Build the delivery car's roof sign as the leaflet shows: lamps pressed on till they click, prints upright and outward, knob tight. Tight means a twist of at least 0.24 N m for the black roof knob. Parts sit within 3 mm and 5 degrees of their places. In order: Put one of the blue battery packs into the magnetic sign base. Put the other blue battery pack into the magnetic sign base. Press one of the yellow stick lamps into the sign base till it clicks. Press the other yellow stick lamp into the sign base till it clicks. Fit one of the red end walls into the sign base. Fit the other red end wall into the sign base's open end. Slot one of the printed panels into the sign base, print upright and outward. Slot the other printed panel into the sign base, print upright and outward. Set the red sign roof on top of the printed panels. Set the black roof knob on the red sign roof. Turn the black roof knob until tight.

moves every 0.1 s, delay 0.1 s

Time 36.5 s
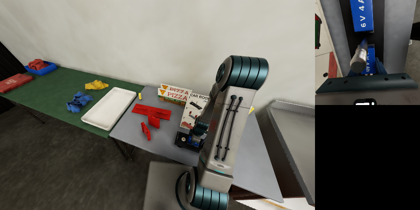C547 R562681330500600499464499407041e555536313

R500499500
hold
hold
hold
hold
hold
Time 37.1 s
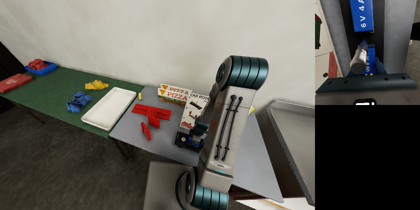C547 R562681330500600499464499407041e555536313

R500500500500500500515
hold
hold
hold
R500497500
R500489500
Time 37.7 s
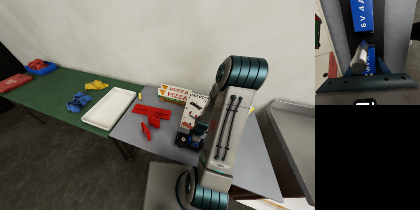C547 R562681330500600499464499407056e555536313

R500477500
R500463500
R500452499500500500494
R500445499
R500443500
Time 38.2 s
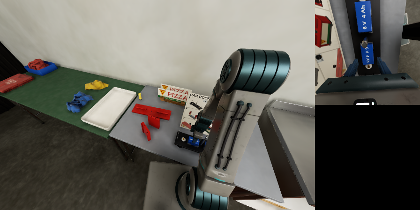C547 R562666330500600499464499407050e549526298

R500445500
R500453500
R500466500
R501479501
R501491501
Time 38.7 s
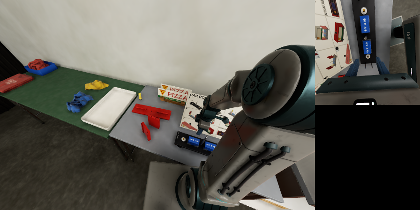C547 R562639330500600499464499407050e543517272

hold
hold
hold
B500500496
B499500489
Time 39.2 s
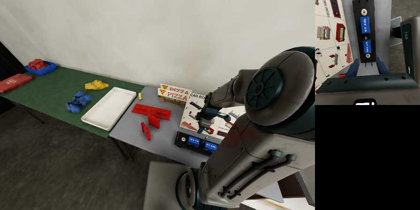C547 R562637330500600499464499407050e542517270

B497500478
B496500468
B495500457
B494500449
R501500499 B493500442
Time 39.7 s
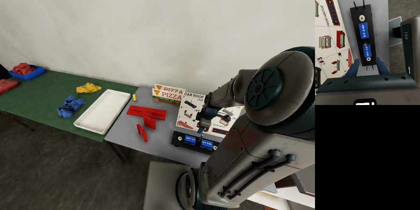C547 R562637330500600499464499407050e542517270

B492500436
B492501429
B491501423
B490501419
B490501417
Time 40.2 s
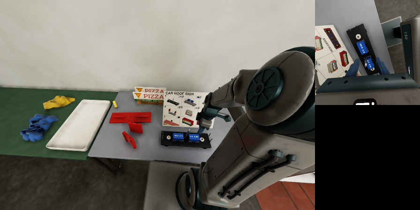C547 R562637330500600499464499407050e542517270

B490501414
R500500501500501500500 B490501414
B489501415
B490501418
B490501420
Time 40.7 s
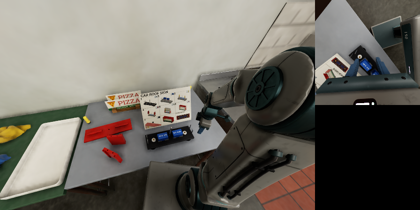C547 R562637330500600499463499407050e543517270

R500500500 B491501425
B491501430
B492500437
B493500445
B494500453
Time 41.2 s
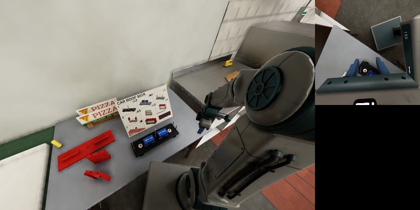C547 R562637330500600499463499407050e542517270

B495500462
B497500471
R499500500500499500500 B498500482
B499500492
R499500500 B501500503
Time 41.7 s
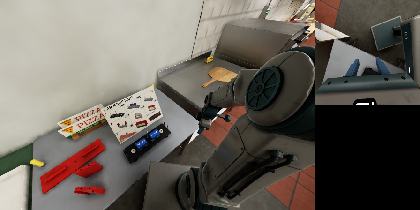C547 R562637330499600499464499407050e542517270

B506500514
B513500527
B519501540
B525501551
R499500501 B529502560
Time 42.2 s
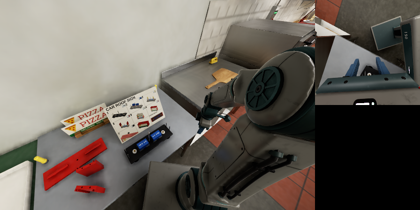C547 R562637330499600499464499407050e542517272

B533502567
B537503575
B540503579
B541504582
B541504581
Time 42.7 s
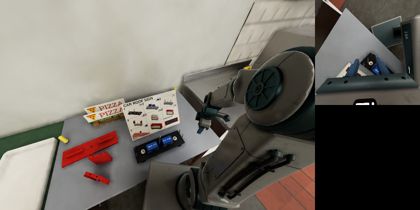C547 R562637330499600499464499407050e542517270

B541504580
B540504575
B538503571
B534503563
B530503556
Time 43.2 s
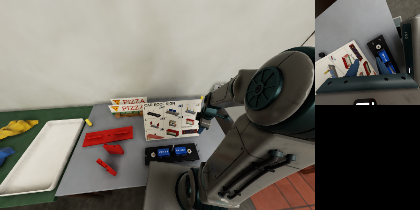C547 R562637330500600499464499407050e542517270

B525502546
B520502534
B514501523
B507501514
R501499499
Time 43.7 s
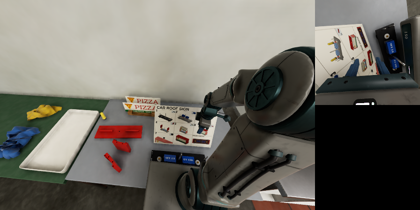C547 R562637330500600499464499407050e542517270

hold
hold
hold
R505493505 B500500500
R512484511500499500500
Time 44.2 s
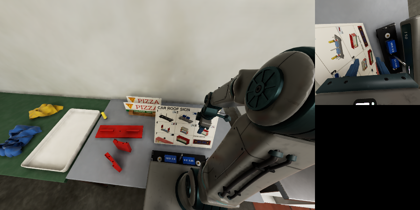C547 R562637330500600499464499407050e542517270

R520472519500498500500
R528464527500497500500
R535466534500497500500
R540474538500497500500
R544485543500497500500
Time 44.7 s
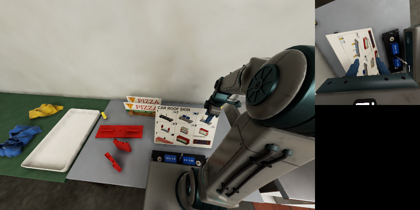C547 R574622342500600499468499405050e544518274

R546495544500497500500
R547502545500497500500
R546506545501497499500
R544516542501497499500
R541528539501497500500
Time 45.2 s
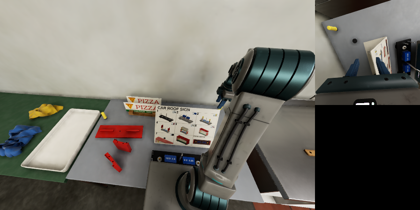C547 R599620365499600499473498404050e554526297

R538537537501497500500
R536541536501497499500
R535542535501497499500
R536542534501497500500
R536542534501497500500
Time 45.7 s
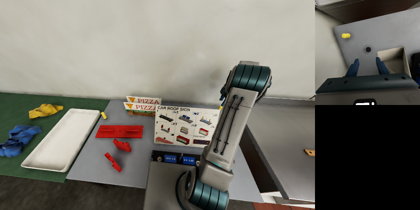C547 R620638384500600499479499402050e570547320

R535542534501497499500
R532539532501497499500
R531536530
R525529524501498500500
R518522518
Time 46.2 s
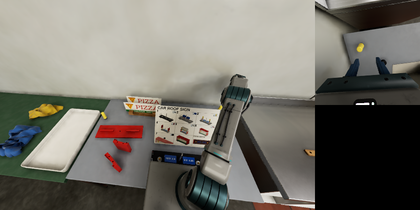C547 R638659401500600499484499401050e586580334

R510512510
hold
hold
R499499501
hold
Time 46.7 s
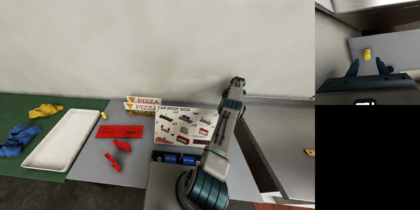C547 R643665406500600500485500401050e591598336

hold
R500510500
R500520500
R500527500
R501526501
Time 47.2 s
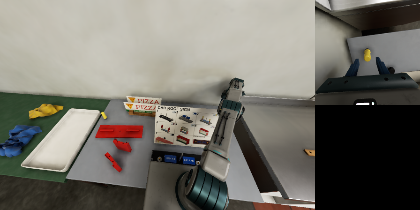C547 R643669406500600500485500401050e591600336

R500522500
R500516500
R500508500
R500502500
hold
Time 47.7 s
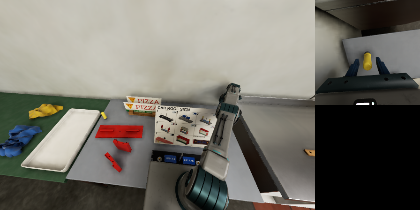C547 R643680406500600500485500401050e592607336

R500500500500500500460
R500500500500500500460
R500500500500500500470
hold
hold
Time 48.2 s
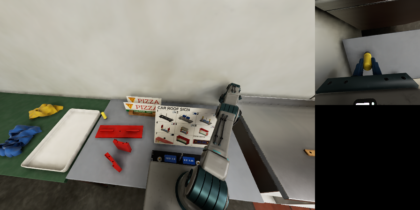C547 R643679406500600500485500401022e592607336

hold
R498491498
R494480496500499500500
R486466491500498500500
R478458486499497500500
R473451482499497500500
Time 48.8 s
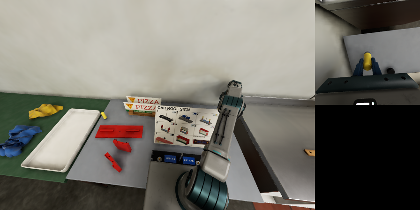C547 R639670403500600500487500401022e589593336

R471449480500497500500
R471448480500496500500
R471448480499496500500
R471448480499496500500
R471448481499496501500
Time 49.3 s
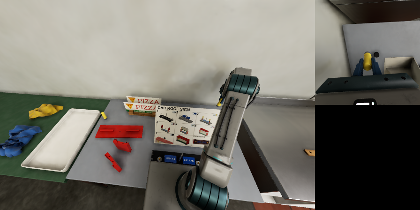C547 R624642394500600500494500400022e575558327

R472448480499496501500
R472448480499497500500
R470450480499497500500
R467454478499496500500
R462468474499496500500
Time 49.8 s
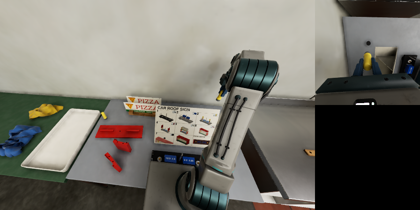C547 R607615383500600500501500400022e563537312

R455482469499496500500
R450493467499496500500
R449497466499496500500
R449499465500497501500
R448500465500497501500
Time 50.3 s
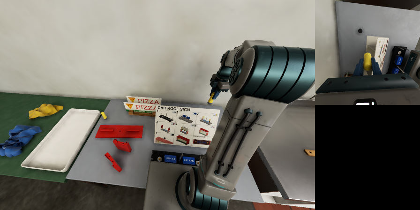C547 R582608366501600499508499400022e549523292

R448501465499496500500
R449502466499496500500
R452509468499496500500
R457517471500497501500
R468519479500498501500
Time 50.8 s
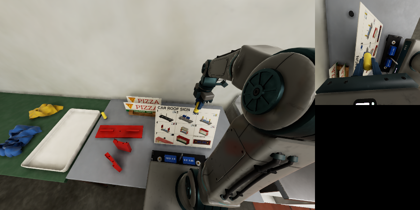C547 R555611348501600499515499401022e541517270

R480515486499498500500
R491508494
R497503498
hold
hold
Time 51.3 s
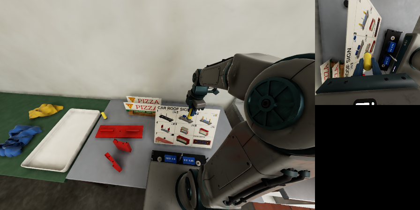C547 R547616343501600499517498401022e540516266

hold
B493500493
B480500481
B465501467
B453502457
R501499499 B445502450
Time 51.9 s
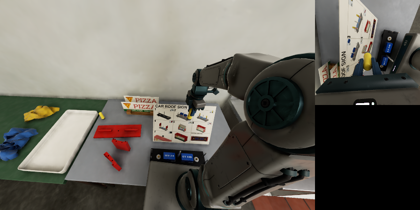C547 R547616343501600498517498401022e540517266

B442503448
B444503449
B451502455
B462501467
R499501501500500500500 B476501479
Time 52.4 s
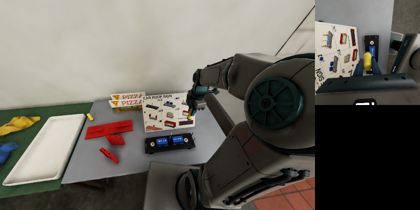C547 R547616343501600499517499401022e540517267

B490500491
R499500502
R499500502
hold
hold
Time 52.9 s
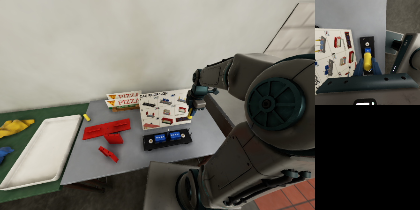C547 R547616343501600499517499401022e540516265

hold
R500502500 B500500500
R500511500
R500523500
R501539501
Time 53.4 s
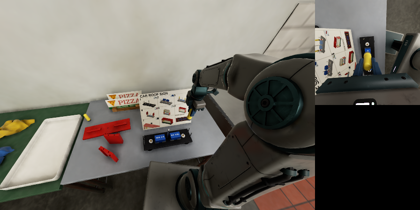C547 R547618343501600499517499401022e540517267

R501552501
R501559500
R501560500
R501559500
R501556500
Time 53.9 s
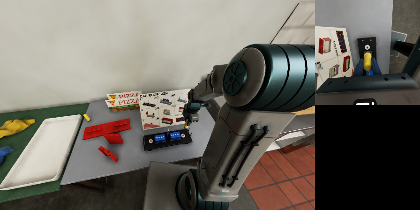C547 R548645343501600498517498401022e541521286

R501544500
R500530500501501500500
R500515499
hold
hold
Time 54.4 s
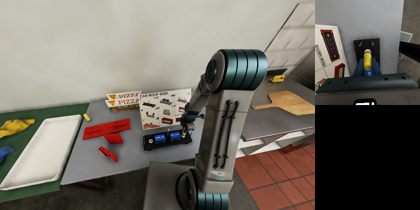C547 R548666343501600499516499401022e542529304

hold
R500500500
R500502500
R501504499
R501506499500500499500
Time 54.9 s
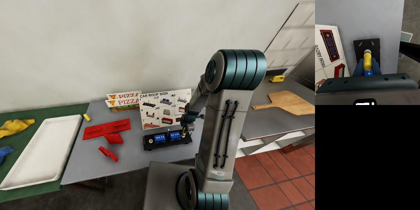C547 R548667343501600499516499401022e542529304

R501506500
R500505500
R500505500
R500506500
R500506500
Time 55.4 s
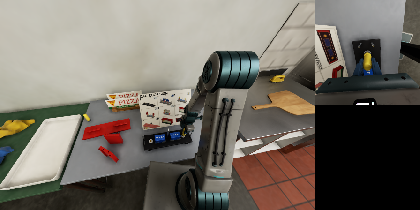C547 R548670343501600499516499401022e541530307

R500505500
R500505500
R501505500
R500507500
hold
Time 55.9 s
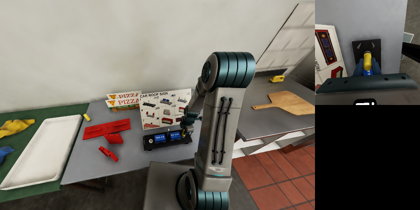C547 R548672343501600499516499401022e542532309

R500500501
R500499500
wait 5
R500498500
hold
hold
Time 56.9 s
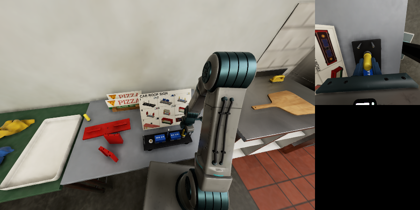C547 R548672343501600500516499401022e542532309

R500500500500500500500
hold
hold
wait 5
R500500500500500500516
hold
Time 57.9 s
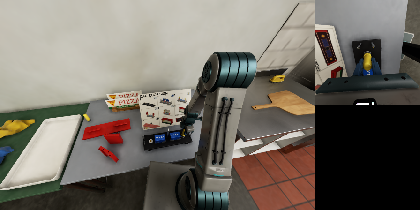C547 R548672343501600500516499401023e542532309

hold
hold
R500497500
R500487500
R498476501499500499500
R490468505499499499500
